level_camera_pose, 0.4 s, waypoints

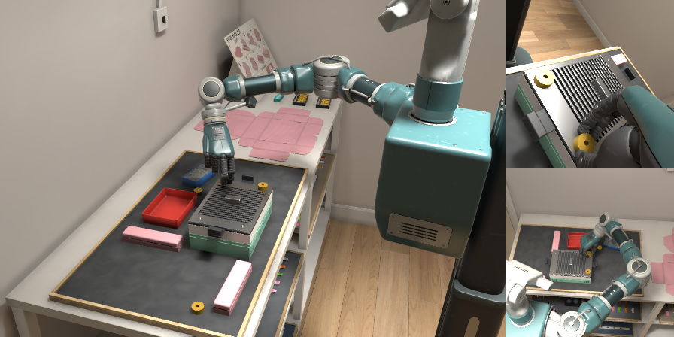R -61 630 1113, 1 100 0, 22 0 -98, 17, tips 14 28 124, 24 60 126, 6 62 125, -10 42 56, -22 41 51. Base. Camera 743, 1 48 88, 100 -2 0
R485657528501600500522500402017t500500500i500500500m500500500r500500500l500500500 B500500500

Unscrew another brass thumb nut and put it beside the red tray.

R484658528501600501570500429002t502511498i499493498m500496499r500500501
